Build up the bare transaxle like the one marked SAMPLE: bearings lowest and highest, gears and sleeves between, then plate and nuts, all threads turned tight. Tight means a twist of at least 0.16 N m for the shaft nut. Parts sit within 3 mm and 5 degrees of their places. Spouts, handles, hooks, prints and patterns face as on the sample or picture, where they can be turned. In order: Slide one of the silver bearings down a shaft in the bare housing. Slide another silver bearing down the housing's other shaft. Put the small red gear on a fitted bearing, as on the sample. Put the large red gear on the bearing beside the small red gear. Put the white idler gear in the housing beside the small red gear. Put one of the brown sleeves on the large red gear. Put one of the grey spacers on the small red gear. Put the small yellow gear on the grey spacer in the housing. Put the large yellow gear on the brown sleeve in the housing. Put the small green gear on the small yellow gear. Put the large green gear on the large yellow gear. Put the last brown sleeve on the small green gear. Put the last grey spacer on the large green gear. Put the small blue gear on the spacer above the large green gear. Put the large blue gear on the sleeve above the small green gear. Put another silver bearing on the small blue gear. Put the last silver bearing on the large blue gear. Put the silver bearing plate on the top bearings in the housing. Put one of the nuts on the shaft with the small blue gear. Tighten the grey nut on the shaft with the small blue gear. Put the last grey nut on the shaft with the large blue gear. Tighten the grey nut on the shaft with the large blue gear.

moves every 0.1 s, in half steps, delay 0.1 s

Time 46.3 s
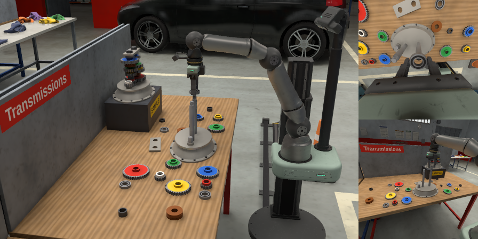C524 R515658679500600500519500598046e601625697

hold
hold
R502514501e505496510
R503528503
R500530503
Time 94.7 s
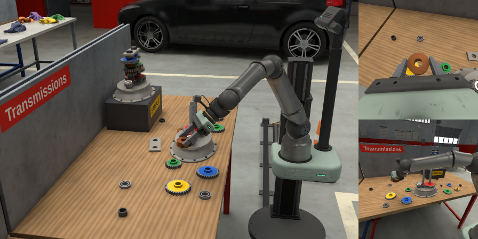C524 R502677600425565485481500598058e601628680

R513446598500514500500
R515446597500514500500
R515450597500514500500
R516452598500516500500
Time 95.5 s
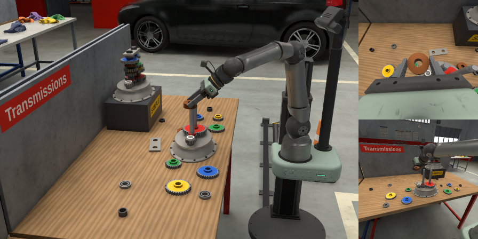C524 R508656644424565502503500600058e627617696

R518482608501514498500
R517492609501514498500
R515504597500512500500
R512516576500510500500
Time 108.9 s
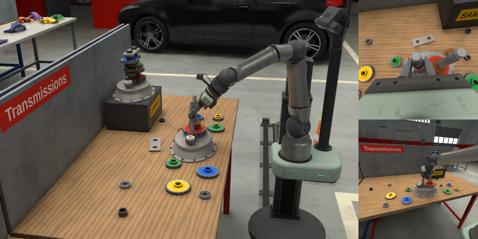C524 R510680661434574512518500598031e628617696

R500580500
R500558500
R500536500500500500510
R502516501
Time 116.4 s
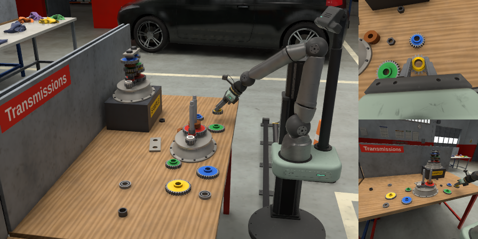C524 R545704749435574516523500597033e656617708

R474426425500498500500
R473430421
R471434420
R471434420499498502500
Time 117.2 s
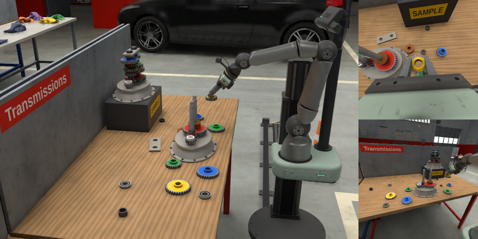C524 R534673715435575515522500598033e661618697

R471436420500498503500
R470438419500498503500
R467444416
R464452413500498500500
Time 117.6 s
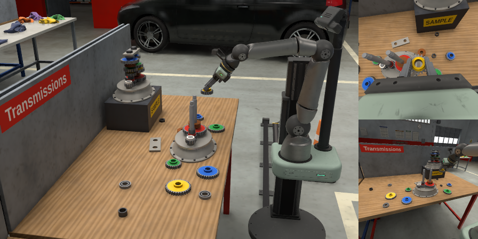C524 R528658697434574514521500598033e656617696

R460462411
R457472408499498502500
R453488407
R452500412500496500500
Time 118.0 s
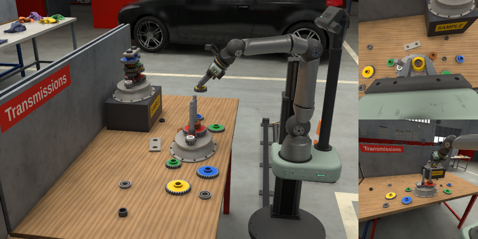C524 R519650677434574513520500598033e643616698

R460512429
R475520455
R488516477
hold
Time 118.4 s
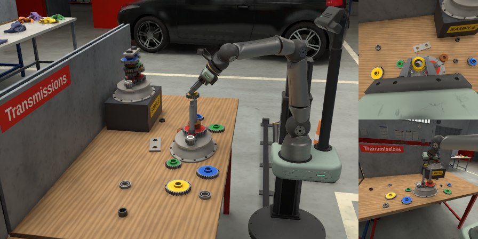C524 R511652662434574512518500598033e628617698

R503500500
hold
hold
hold
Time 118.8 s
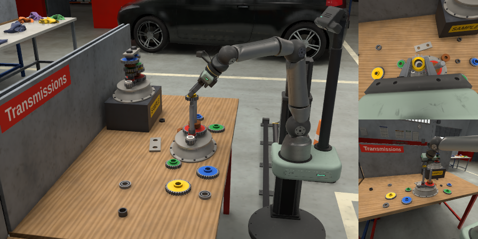C524 R510653661434574512518500598033e627617698

R502514501
R503528503
R503536500
R503538500
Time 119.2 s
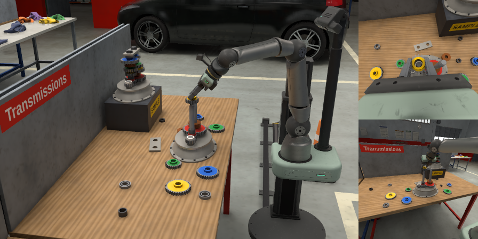C524 R510657661434574512518500598033e628617698

R500548500
R500558500
R501572498
R503580500
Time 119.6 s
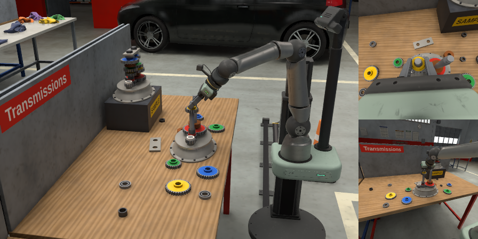C524 R510669661434574512518500598033e628617698

R503580500
R501570498
R501550498
R500530500500500500511
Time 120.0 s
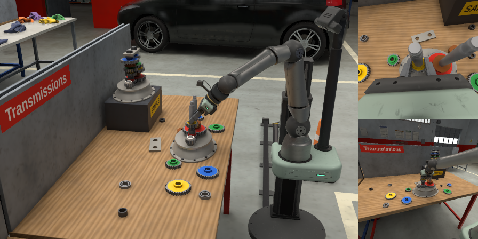C524 R510686661434574512518500598032e625617698

R500514500
hold
hold
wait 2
R521488497
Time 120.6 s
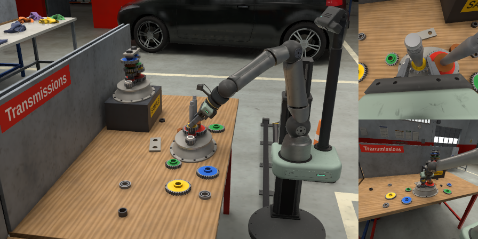C524 R510689661434574512518500598043e623617698

R543476487
R546476458500498500500
R533488431500494500505
R510506411500492500500e461508493
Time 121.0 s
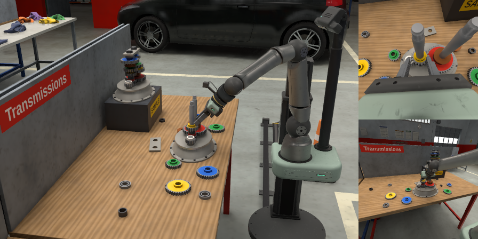C524 R518685657434574512517500598043e629616697

R488520403500492500500e427514490
R471526404498490499500e412522483
R471522399500488500500
R468522402500490500500
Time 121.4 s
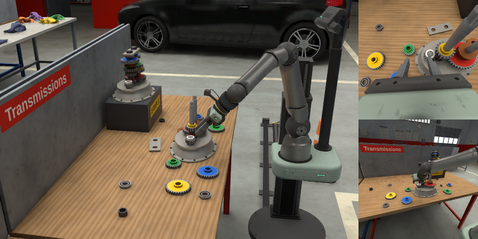C524 R516688636434574507511500599048e616619694

R468522402500490500500
R467524403499490502500
R467526403499490502500e431546451
R468524405500490500500
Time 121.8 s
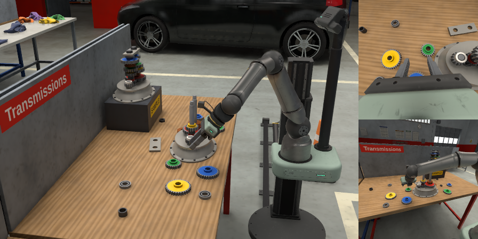C524 R509693614433574502503500600048e599627685

R468524405500490500500
R468528405499490502500
R468532412499490502500
R474540438e465550457
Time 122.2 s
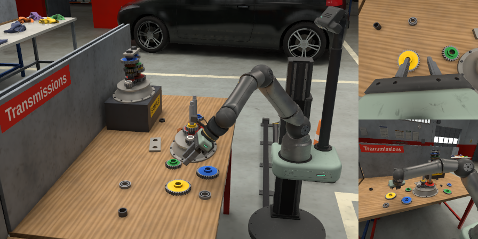C524 R502699593433575498496500600048e586640671

R480542467499496502500
R488528490
R497510497
hold
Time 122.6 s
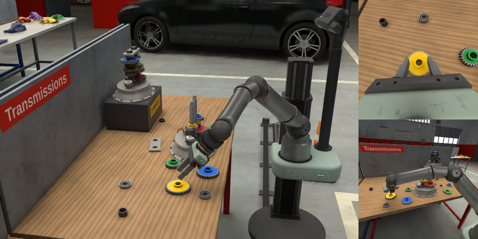C524 R498707584433574495493500600048e581648665

hold
hold
R494514500
R490530499
R489536498
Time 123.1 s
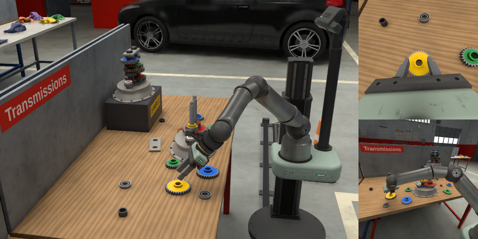C524 R498708584433574495492500600048e580648664

R491532498
R494528500
R499524502
R500512500
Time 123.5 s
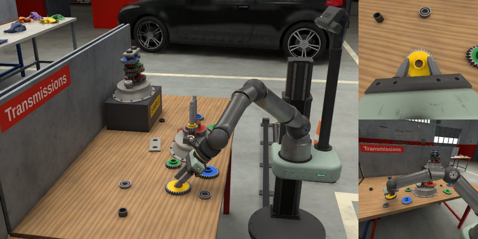C524 R496716584433574495493500600048e579651663

hold
hold
R500500500500500500460
R500500500500500500460
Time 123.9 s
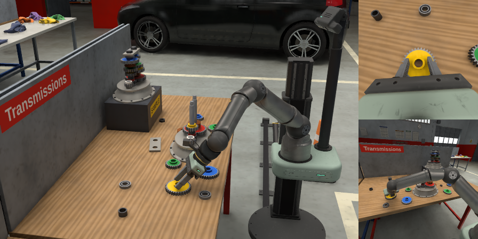C524 R496717584433574495492500600048e579651663

R500500500500500500464
hold
R500496500
R502474501
R502448507e507486514
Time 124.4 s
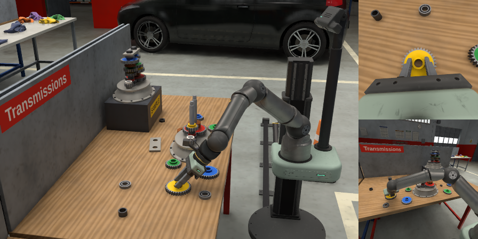C524 R496717584434575495492500600033e579651663

R505418528500502503500e515468529
R507406551502504501500e523454541
R511406564500506500500
R511418570499506502500
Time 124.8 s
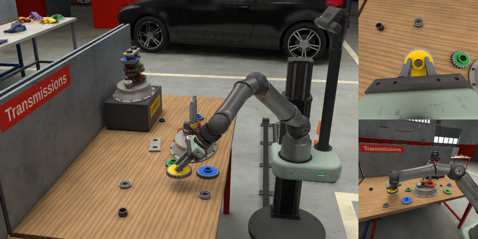C524 R497700591433575496494500600033e582645669

R512422576500506503500
R512420579502506501500
R510422577500506500500
R512422576499508502500e539464547
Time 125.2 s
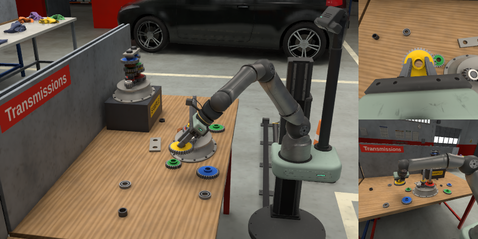C524 R499684608433574500499500600033e590634680

R512422576500508503500
R510422577502506501500
R512422579500506500500
R513426580499506502500
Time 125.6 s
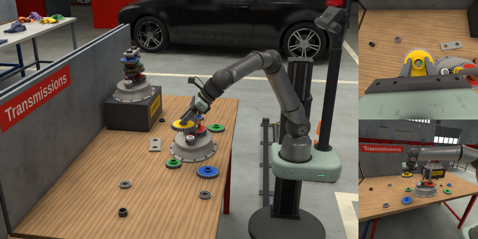C524 R501667625433574503504500600033e600626690

R515432584500508503500
R518438587502508501500
R520448591500508500500
R522458598500508500500
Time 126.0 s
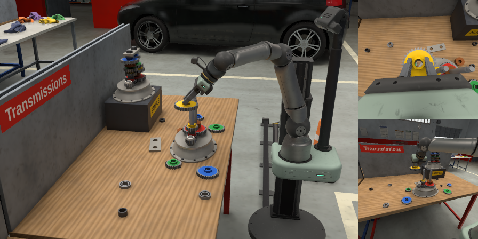C524 R505654644433574506509500600033e612620696

R523470599502508501500
R526482602500508500500
R529496601500506500500
R527506594500506500500
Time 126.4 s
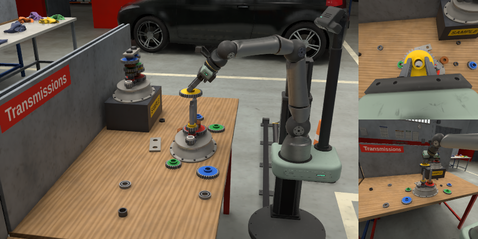C524 R510649666434574510515500599033e628617699

R521516568500506500500
R512520542
R506514518
hold
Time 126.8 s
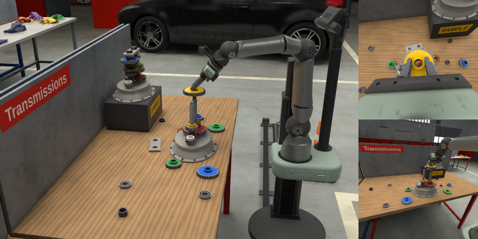C524 R513653680434574512518500598033e638616698

R503496500
hold
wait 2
R501510498
R501526498
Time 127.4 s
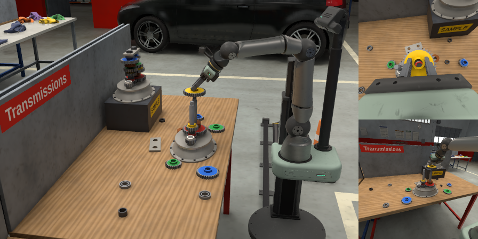C524 R513653680434575512518500598033e639616698

R501534498
R503534500
R503544500
R502556501
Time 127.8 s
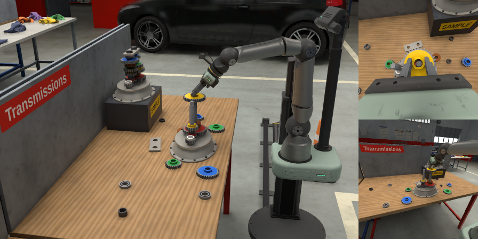C524 R513661680434574512518500598033e639616698

R500570500
R501582498
R504576498
R504568498
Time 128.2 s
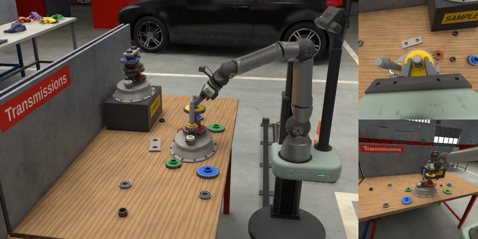C524 R513677680434574512518500598032e637616698

R503546500
R501530498500500500510
R501514498
hold
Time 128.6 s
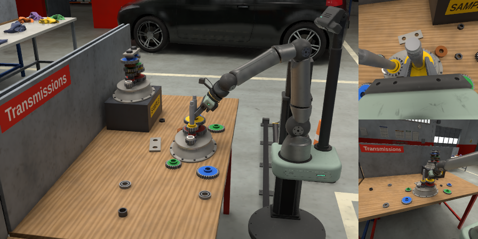C524 R513688680434574512518500598042e634616699

hold
hold
hold
R521488497
R542476488501502498500
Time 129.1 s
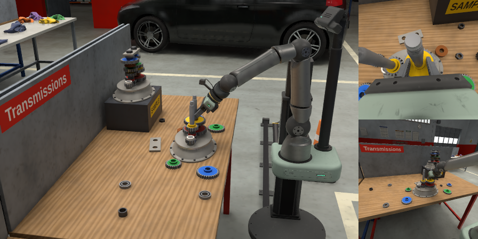C524 R514689680434574512518500598042e634616699

R548472459500506500500
R537480432498508499506
R513492414500512497500
R488506406501514498500
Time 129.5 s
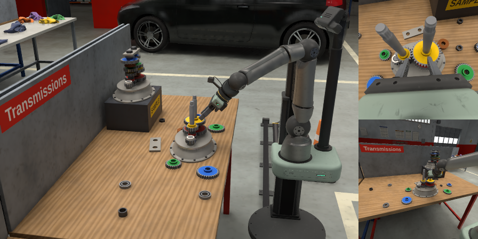C524 R523683669435574515523500597048e641616697

R471512404500516500500
R464510406500516500500
R452522414500514500500
R443534425499514502500e377544471
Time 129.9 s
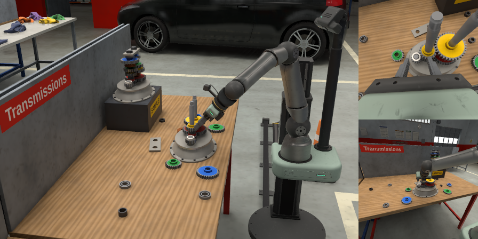C524 R516686648438575523534499594048e619619696

R434542436499514502500
R429546445502512501500
R428550449502512501500
R433554456499512502500
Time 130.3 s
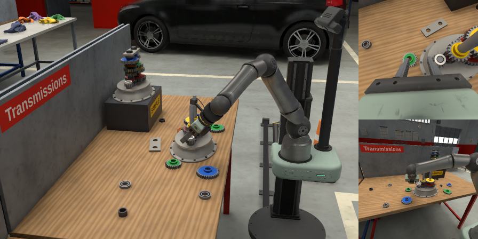C524 R502696634440575530544499590048e594630687

R451554474
R471546491500502503500
R487528500e481516497
R496512499500500500500e490508502
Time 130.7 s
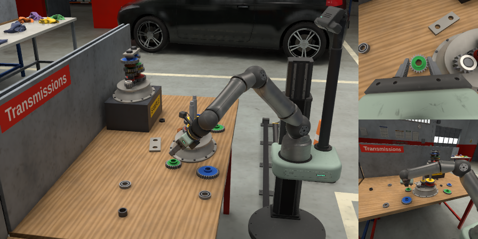C524 R492707629441574533549500587048e581641679

hold
hold
hold
R497514503
R493530505
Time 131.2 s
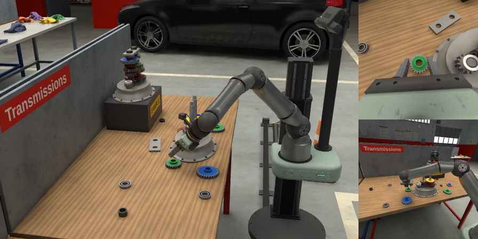C524 R492707629441574533549500587048e580642679

R490536505
R492532503
R495528503
R497522500
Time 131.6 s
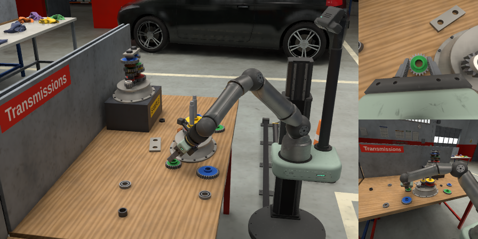C524 R490714630441574533549500587048e578644679

R500512500
hold
hold
R500500500500500500460
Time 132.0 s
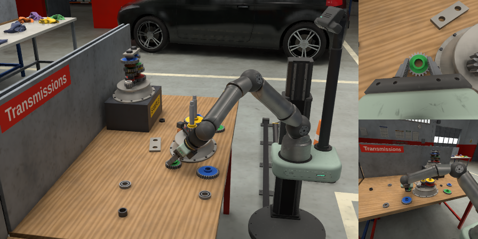C524 R490717630441574533549500587048e578645678

R500500500500500500460
R500500500500500500460
R500500500500500500490
R500496500500500500490
R500478500500500500490
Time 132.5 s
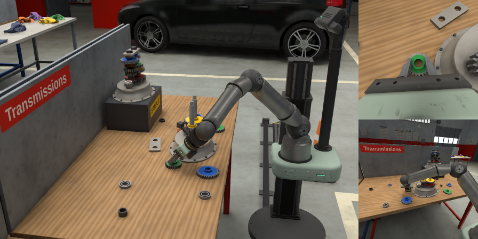C524 R490717630441574533549500587034e578645678

R502452501e509486511
R506426508500496500500e520474520
R511410515500494500500e532464527
R517402523499492502500e542458534
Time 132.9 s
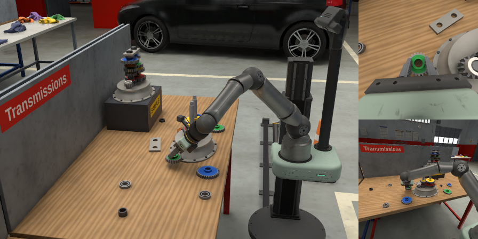C524 R490708631441574532547500588034e580642680

R521406528500488500500
R521408531502488501500
R522408529502488501500
R521408528500488500500
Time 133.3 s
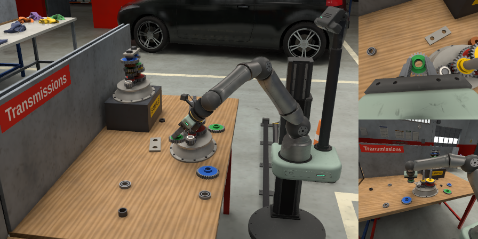C524 R495687637439574527540500592034e590632688

R518408528500488500500e543472529
R519408527500488500500e540476527
R521408528500488500500e543476524
R525414535500488500500
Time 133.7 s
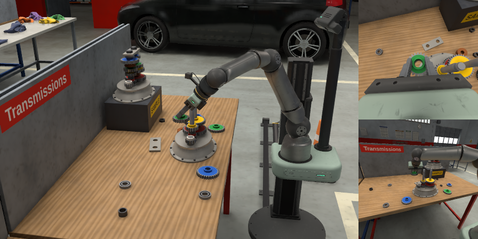C524 R499667643436574521531500595034e601625694

R529426549502488501500
R537450561502488501500
R541474566500490500500
R530500552500494500500
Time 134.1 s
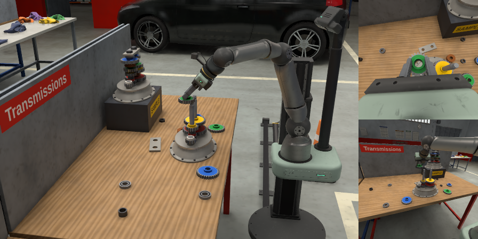C524 R506652653434574515522500598034e615619699

R517516530500496500500
R507514514
hold
hold
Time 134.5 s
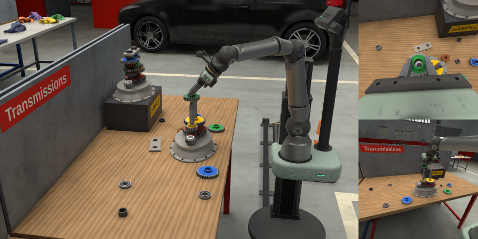C524 R510653661434574512518500598034e627617699

hold
R501514498
R501532498
R501538498
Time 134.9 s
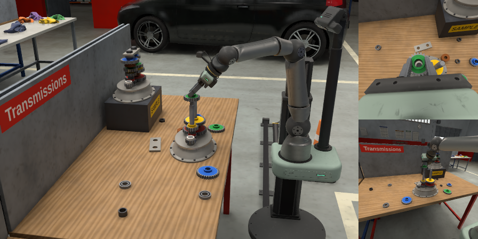C524 R510655661434574512518500598034e627617699

R503542500
R502554501
R501570498
R501576498
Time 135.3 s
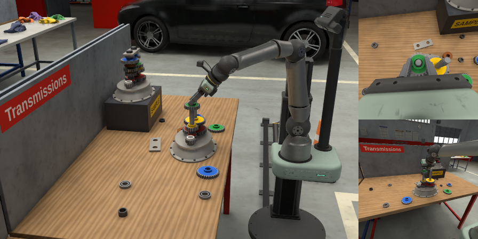C524 R510665661434574513518500598034e627617699

R501574498
R501556498
R501536498498500499510
R501516498500500500508
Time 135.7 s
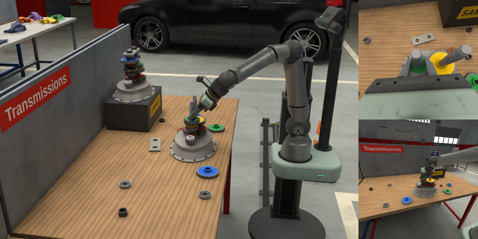C524 R510681661434574513518500598034e624617700

R502506501500500500500
hold
hold
hold
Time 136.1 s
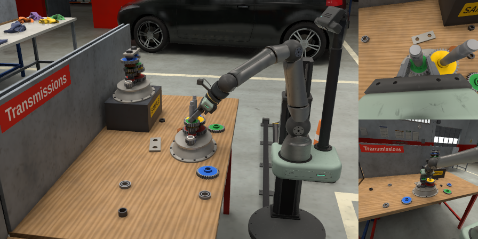C524 R511683661434574512518500598042e624617700

R522486495
R545474497
R561480521500496500500
R560494546500492500500e605498469
